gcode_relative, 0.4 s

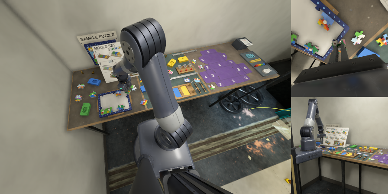R 444 228 85, 0 -1 -100, 87 -49 1, 10. Base. Camera 25 145 732, 46 -7 -89, -15 -99 0

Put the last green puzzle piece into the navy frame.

G91 G1 X-73.8 Y16.8 Z-10.7 A0.6 B0.2 C28.0 S6.4
